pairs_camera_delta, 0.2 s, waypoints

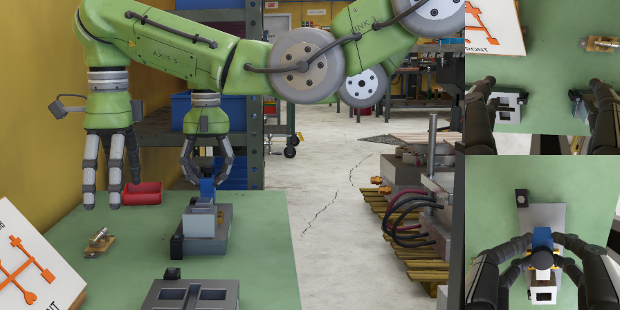R -51 49 1137, 1 98 17, 100 0 -6, 22, tips 18 -18 146, 18 19 146, -18 19 146, -18 -18 146. L -181 51 845, 2 98 18, 3 -18 98, 126, tips 18 74 147, 18 -74 147, -18 -74 147, -18 74 147. Base. Camera 353, -2 -98 -18

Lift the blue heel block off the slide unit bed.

R: position x=+1 y=-4 z=+26 rotation rx=+0.1 ry=+0.0 rz=-0.1 grip=-15 thumb thumb_x=+0 thumb_y=+33 thumb_z=-19 index index_x=+0 index_y=-46 index_z=-30 middle middle_x=+0 middle_y=-44 middle_z=-29 ring ring_x=+0 ring_y=+45 ring_z=-30 | L: position x=+0 y=+0 z=+0 rotation rx=+0.0 ry=+0.0 rz=+0.1 | base forward=+0 left=+0 turn_left=+0.0
